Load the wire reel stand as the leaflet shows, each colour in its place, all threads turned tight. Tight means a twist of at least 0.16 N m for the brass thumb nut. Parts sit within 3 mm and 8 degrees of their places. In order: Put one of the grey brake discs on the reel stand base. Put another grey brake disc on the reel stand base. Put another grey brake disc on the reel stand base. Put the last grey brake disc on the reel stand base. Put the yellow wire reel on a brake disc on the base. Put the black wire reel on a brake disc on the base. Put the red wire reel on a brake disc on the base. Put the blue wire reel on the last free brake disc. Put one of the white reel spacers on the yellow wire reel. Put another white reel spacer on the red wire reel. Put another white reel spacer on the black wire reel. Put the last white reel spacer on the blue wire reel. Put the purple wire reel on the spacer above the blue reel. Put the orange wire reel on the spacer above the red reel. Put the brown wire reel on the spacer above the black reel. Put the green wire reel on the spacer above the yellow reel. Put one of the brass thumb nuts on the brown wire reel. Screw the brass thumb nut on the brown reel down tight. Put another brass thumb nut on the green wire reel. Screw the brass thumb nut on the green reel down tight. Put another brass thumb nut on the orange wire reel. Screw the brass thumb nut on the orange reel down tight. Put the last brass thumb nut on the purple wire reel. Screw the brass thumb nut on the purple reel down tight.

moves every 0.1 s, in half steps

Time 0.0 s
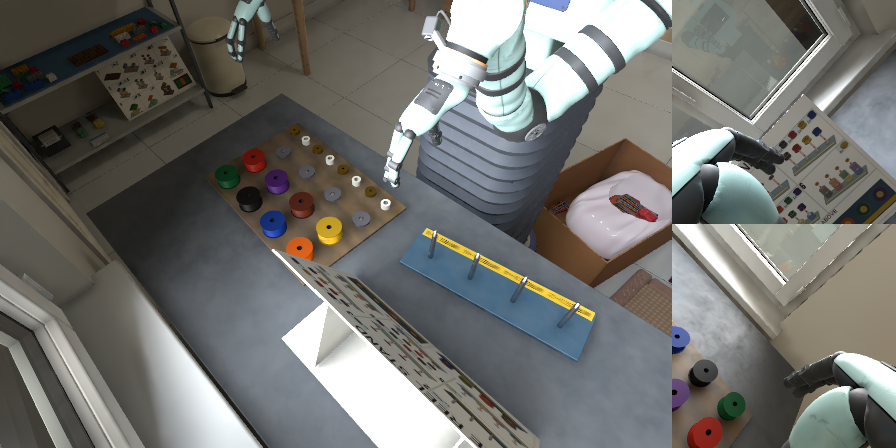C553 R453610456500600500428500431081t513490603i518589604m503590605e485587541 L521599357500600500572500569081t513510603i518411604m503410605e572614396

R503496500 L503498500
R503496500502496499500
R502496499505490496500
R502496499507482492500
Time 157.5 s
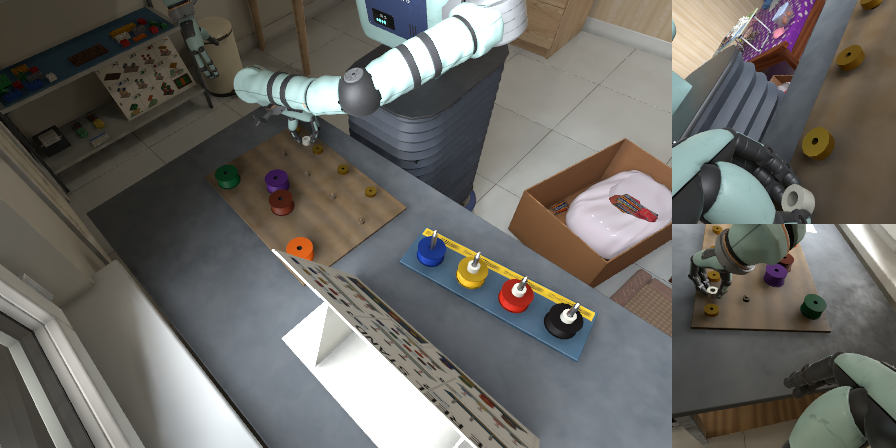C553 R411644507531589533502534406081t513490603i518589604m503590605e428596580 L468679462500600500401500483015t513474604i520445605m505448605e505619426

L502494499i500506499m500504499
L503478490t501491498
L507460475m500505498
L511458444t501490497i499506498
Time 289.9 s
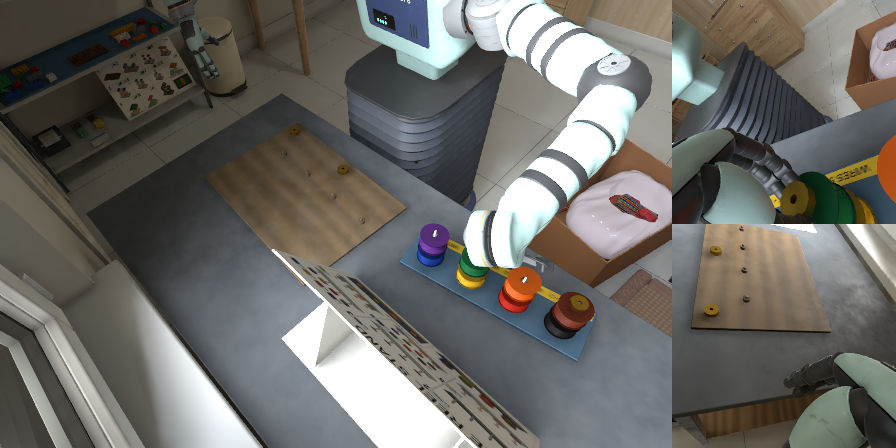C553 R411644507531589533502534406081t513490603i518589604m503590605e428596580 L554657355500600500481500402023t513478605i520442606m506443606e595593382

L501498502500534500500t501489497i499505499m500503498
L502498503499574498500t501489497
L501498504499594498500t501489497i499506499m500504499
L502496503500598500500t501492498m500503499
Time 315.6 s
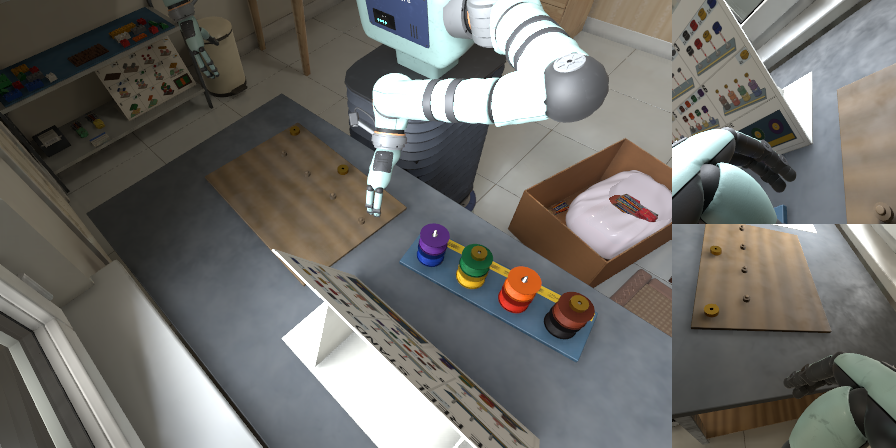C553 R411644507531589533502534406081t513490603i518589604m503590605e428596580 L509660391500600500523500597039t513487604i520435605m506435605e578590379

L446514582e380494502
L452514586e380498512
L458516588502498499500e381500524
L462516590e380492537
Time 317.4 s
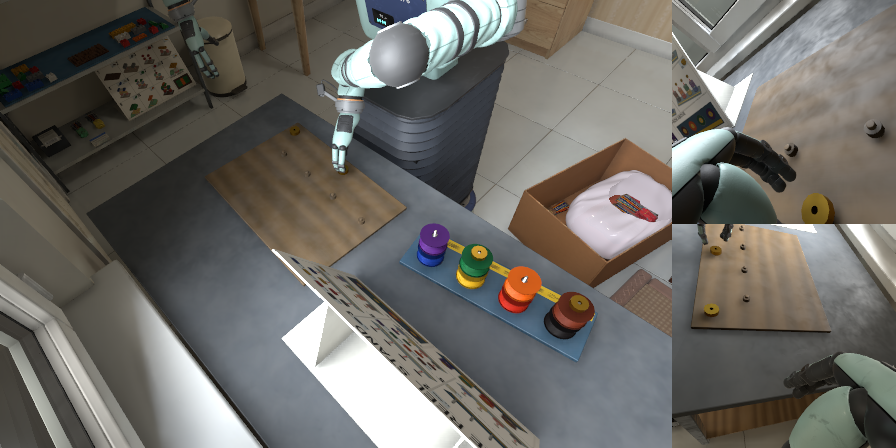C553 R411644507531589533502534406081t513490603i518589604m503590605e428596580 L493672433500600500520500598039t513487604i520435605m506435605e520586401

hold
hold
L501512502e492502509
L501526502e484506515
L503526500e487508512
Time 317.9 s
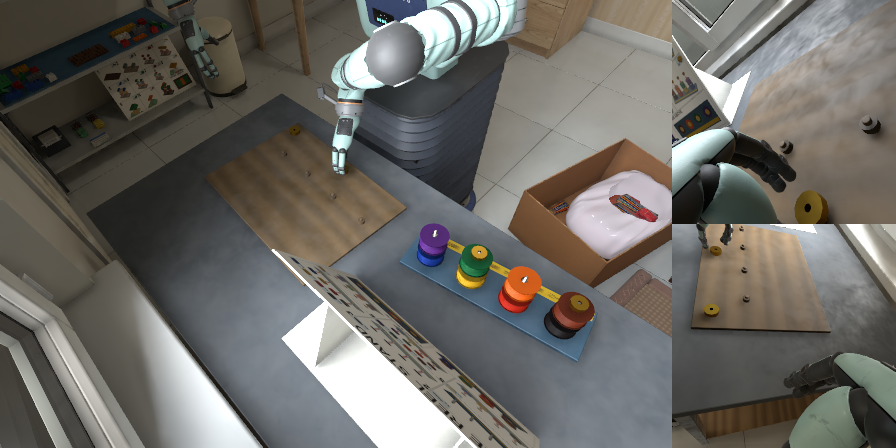C553 R411644507531589533502534406081t513490603i518589604m503590605e428596580 L493675433500600500520500598039t513487604i520435605m506435605e518586403

L503520500e490508510
L503512500e492502509
L504508502e492502509
hold
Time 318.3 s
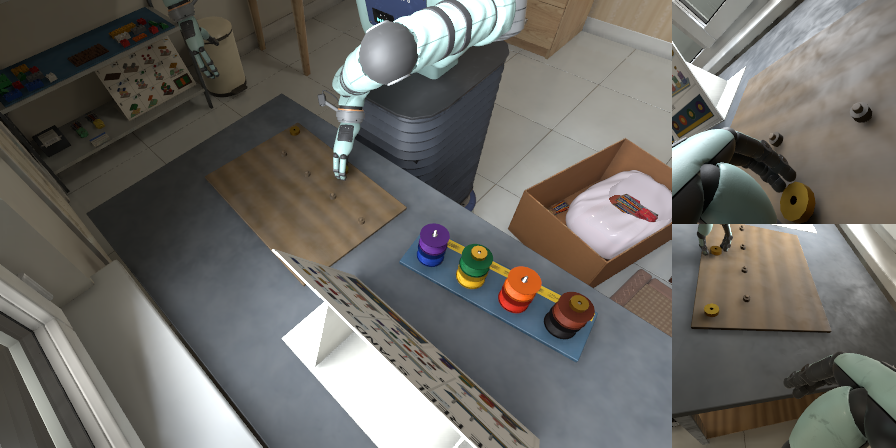C553 R411644507531589533502534406081t513490603i518589604m503590605e428596580 L493679433500600500520500598039t513487604i520435605m506435605e516587405

hold
hold
Lt500494500i500505500m500506500
L502498499t500489500i500511500m500511500
Lt500496500i500501500m500502500
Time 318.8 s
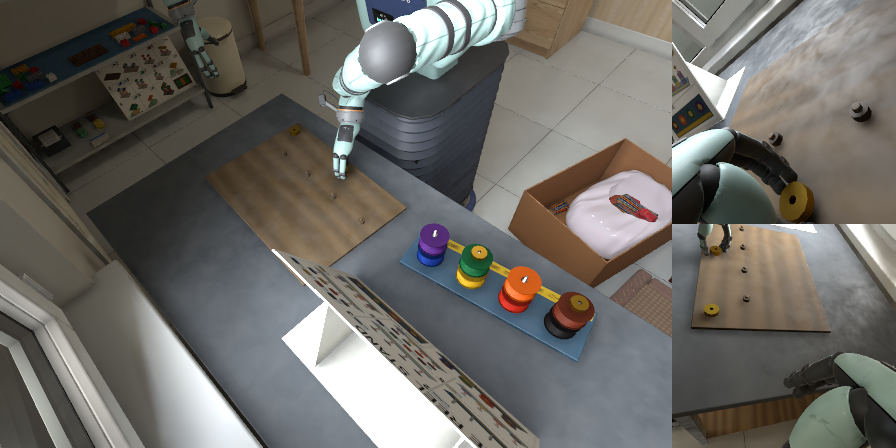C553 R411644507531589533502534406081t513490603i518589604m503590605e428596580 L493679433500600500520500598030t513482604i520440605m506440605e516587405

Li500501500m500501500
Lt499497500i500504500m500504500
Li500505500m500505500
Li500505500
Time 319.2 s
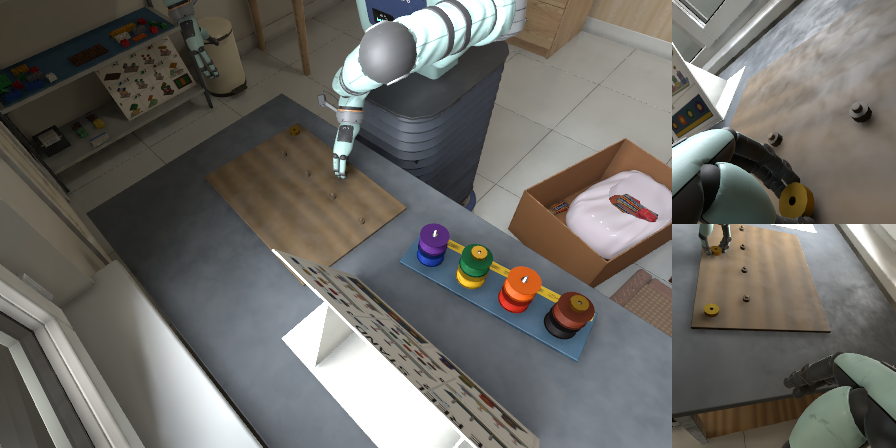C553 R411644507531589533502534406081t513490603i518589604m503590605e428596580 L493679433500600500520500598023t513479605i520443606m506444606e516587405

Lt500498499i500501499
Lt501492498i500504499m499503498
Lt502487496i499506498m499506497
Lt502487497
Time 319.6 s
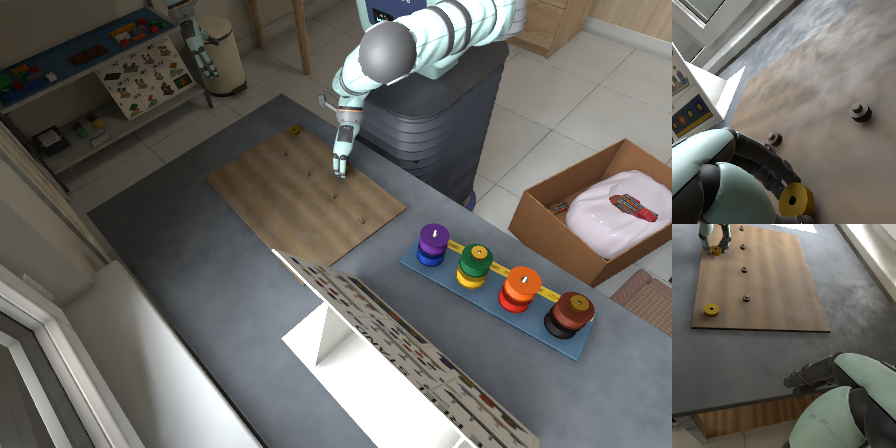C553 R411644507531589533502534406081t513490603i518589604m503590605e428596580 L493679433500600500520500598020t513478604i520444605m505445605e516587405

Lt501487497i499507498
hold
hold
L503474500
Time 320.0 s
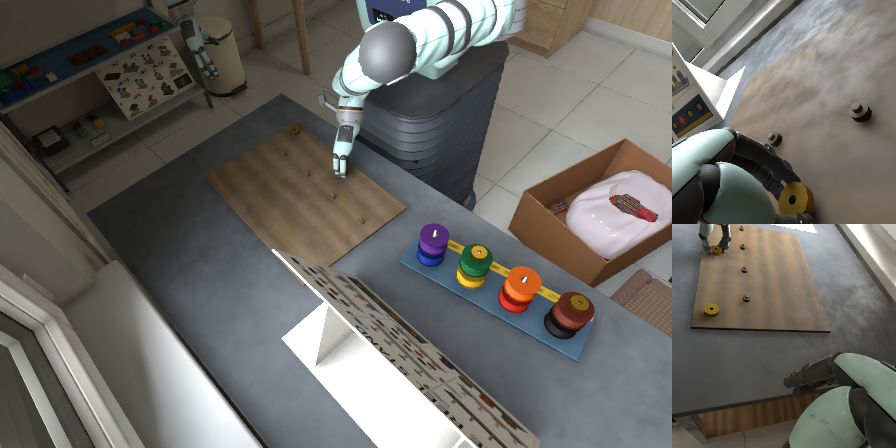C553 R411644507531589533502534406081t513490603i518589604m503590605e428596580 L493679433500600500520500598020t513477604i520444605m505445604e516587405

L502450496
L501438474500498500500
L499438448
L499454421500496500500
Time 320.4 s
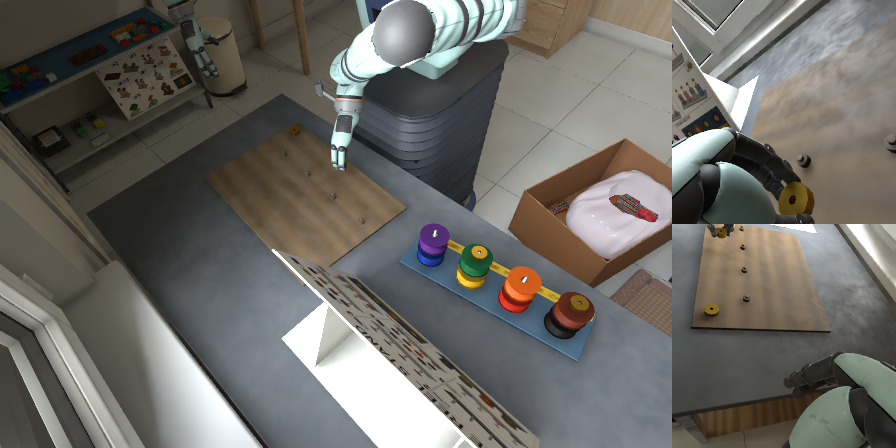C553 R411644507531589533502534406081t513490603i518589604m503590605e428596580 L492667427500600500519500598020t513477604i520444605m505445604e523576401

L501474404
L508484400
L513484400498498501500
L522484402498496501500
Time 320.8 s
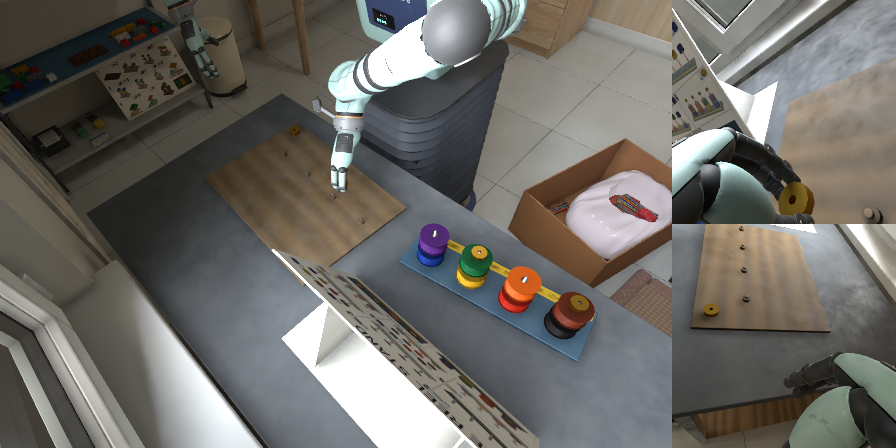C553 R411644507531589533502534406081t513490603i518589604m503590605e428596580 L493663406500600501517500598020t513477604i520444605m505445604e540571391

L530484403
L538486404499496498500
L544486408
L552484412498498501500
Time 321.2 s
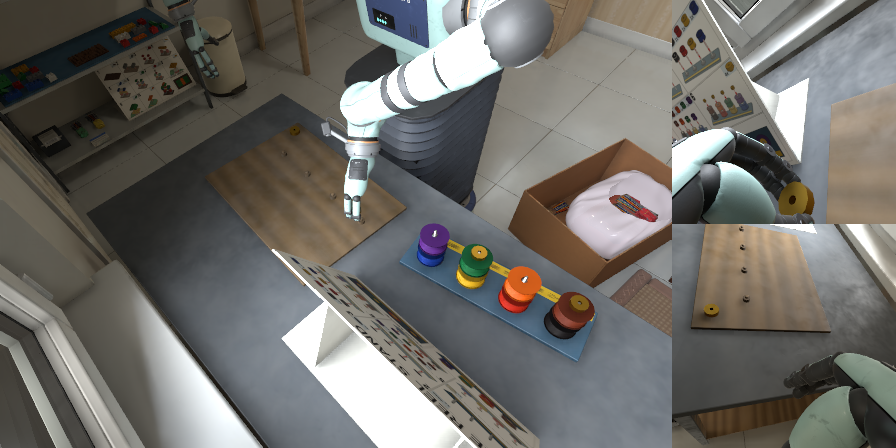C553 R411644507531589533502534406081t513490603i518589604m503590605e428596580 L500661384501600501515499599020t513477604i520444605m505445604e558570386

L557484415498496501500
L564484422
L572484426
L576486431500496500500e592516504
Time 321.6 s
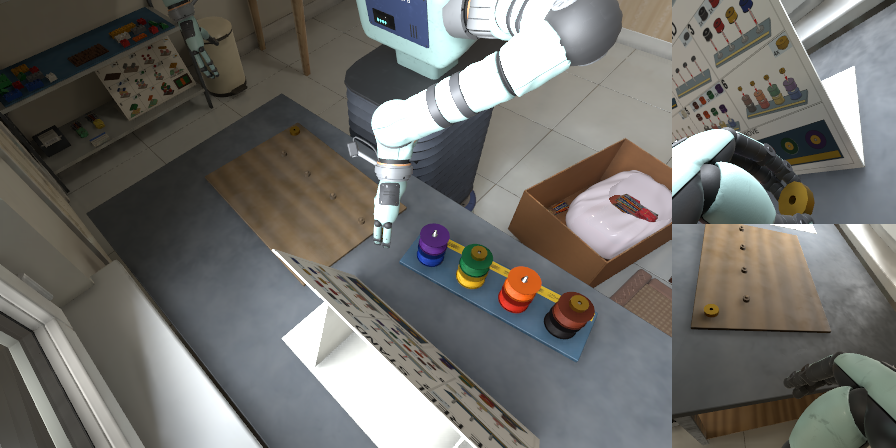C553 R411644507531589533502534406081t513490603i518589604m503590605e428596580 L514658366500600500513500599020t513477604i520444605m505445604e579570384

L581486438e593526508
L585484444e596530516
L590482450497496500500
L593484458
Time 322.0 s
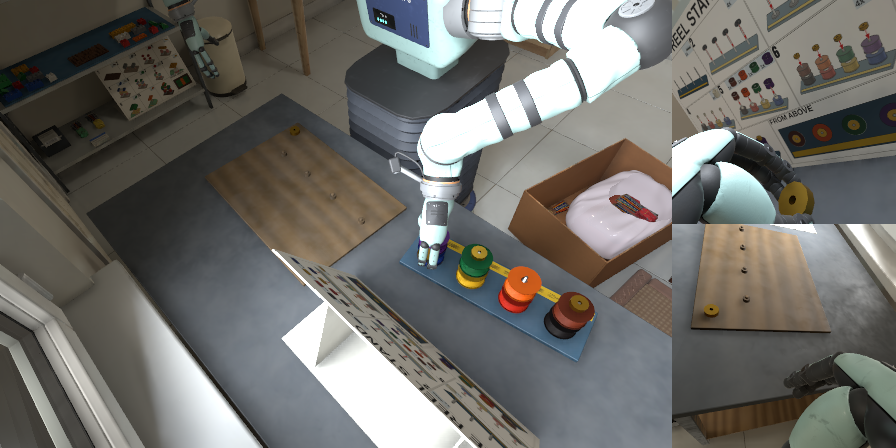C553 R411644507531589533502534406081t513490603i518589604m503590605e428596580 L533655353500600500511500599020t513477604i520444605m505445604e601576388

L594484462500496500500
L596482468
L598482474500498500500
L598482482499496498500
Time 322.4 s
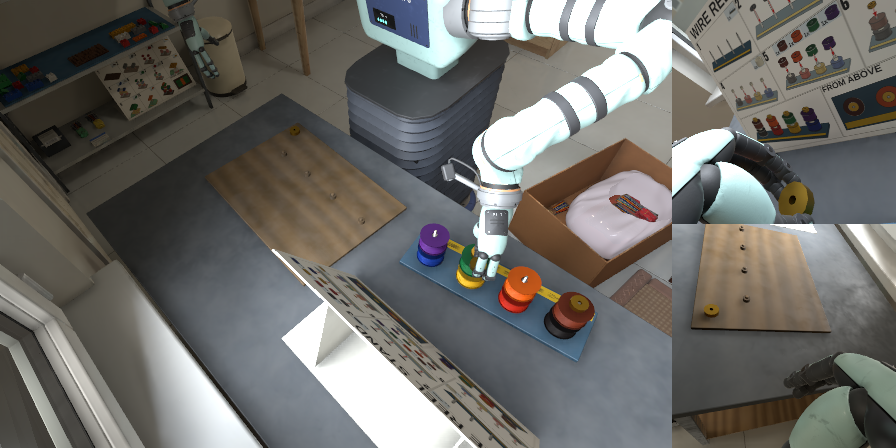C553 R411644507531589533502534406081t513490603i518589604m503590605e428597580 L554652345499600500509500600020t513477604i520444605m505445604e620580398

L596484486
L578496492500498500500i499508498m500504499
L556508495500496500500
L530514497
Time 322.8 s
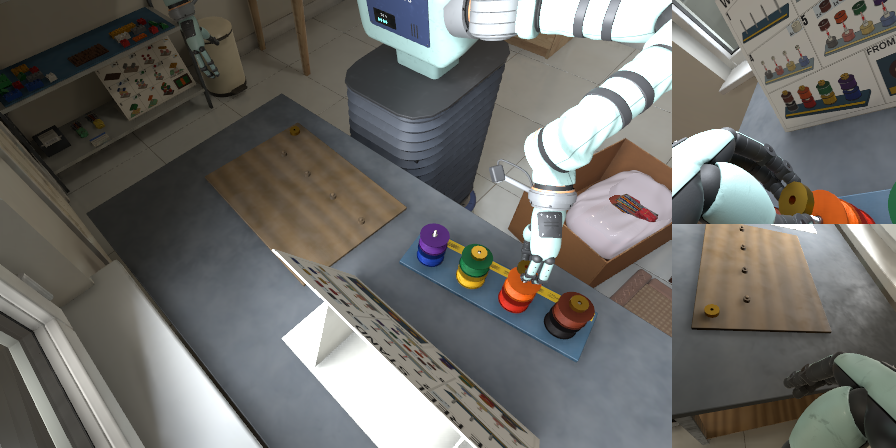C553 R411644507531589533502534406081t513490603i518589604m503590605e428597580 L571651342500600500506500600020t512477604i520444605m505445605e630583408

L510514500
hold
hold
hold
hold
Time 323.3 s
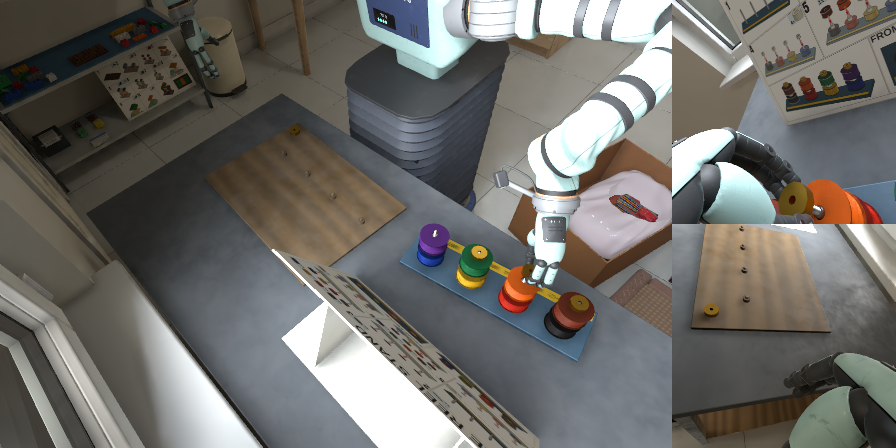C553 R411644507531589533502534406081t513490603i518589604m503590605e428597579 L573653342500600500506500600020t512477604i520444605m505445605e630583408

L501498502
L500498503
hold
hold
hold
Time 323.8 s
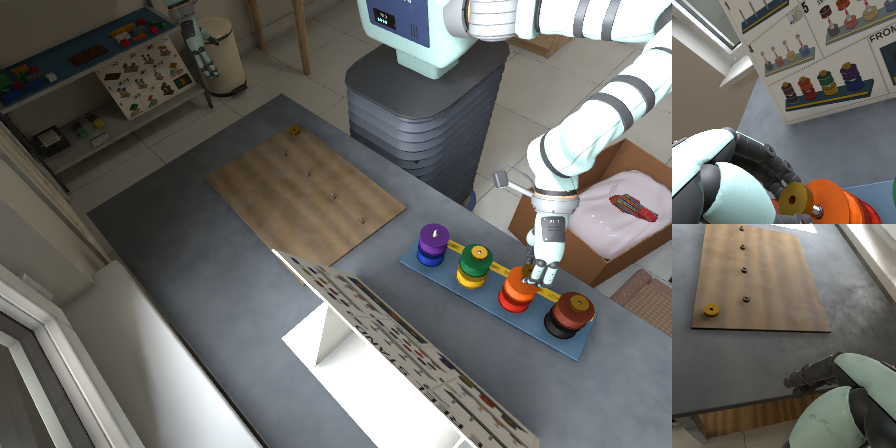C553 R411644507531589533502534406081t513490603i518589604m503590605e428597579 L572654342500600500506500600020t512477604i520444605m505445605e630583408

L501500502
L501502502
L501504502
L501506502
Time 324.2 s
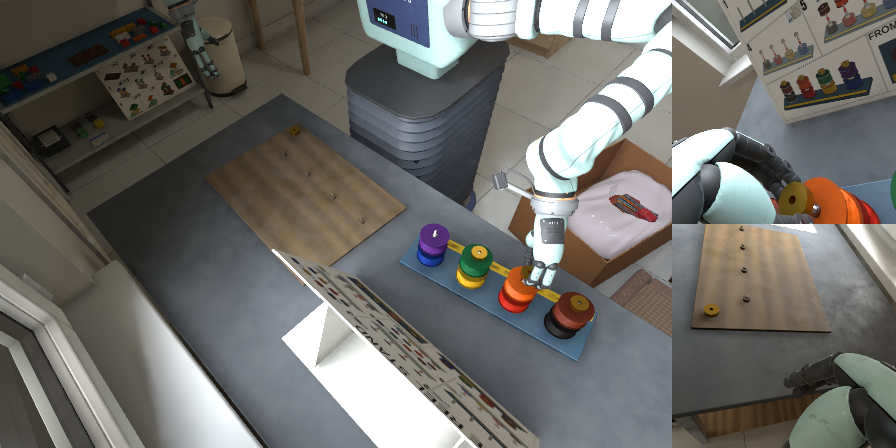C553 R411644507531589533502534406081t513490603i518589604m503590605e428597580 L572655342500600500506500600020t512477604i520444605m505445605e630582407

L501506502
L500506503
L500506503
L501506502e492494493
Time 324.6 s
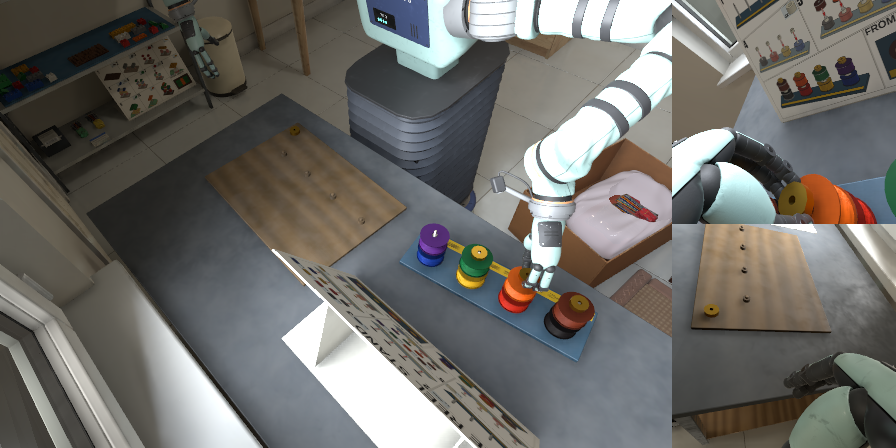C553 R411644507531589533502534406081t513490603i518589604m503590605e428597580 L572657342500600500506500600020t512477604i520444605m505445605e629582407

Le492492493
hold
hold
hold
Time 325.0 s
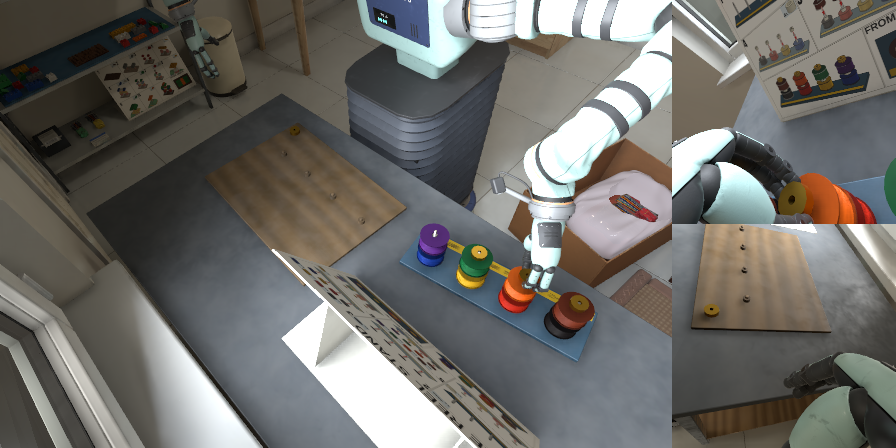C553 R411644507531589533502534406081t513490603i518589604m503590605e428597579 L572657342500600500506500600020t512477604i520444605m505445605e628581406

L501498502500528500500
L503498500500556500500
L503500500500564500500
L503500500500560500500t501491497i499507498m500503499
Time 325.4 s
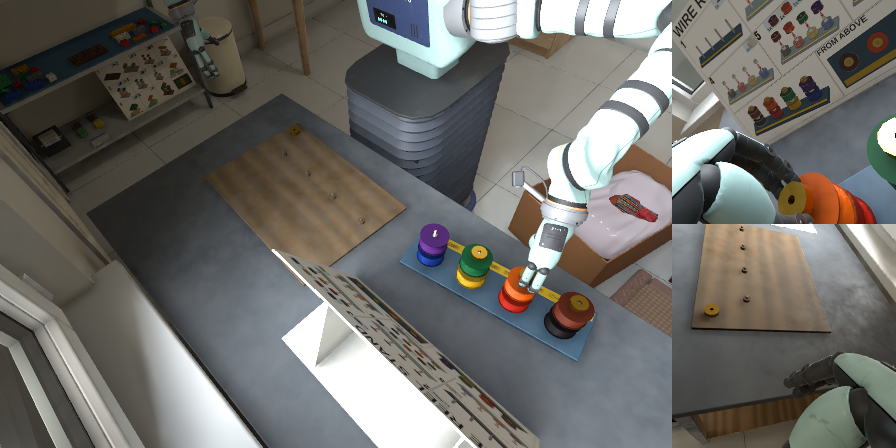C553 R411644507531589533502534406081t513490603i518589604m503590605e428597579 L572658342501600500543500590019t513477604i520444605m505445605e630581409

L503498500498538501500t500497500i500502500m500501500
L503498500500508503500t500501500i500499500m500499500
L502500503503464500500t499501500m500498500
L501500504502426499500t500502500i500498500m500498500e488504484
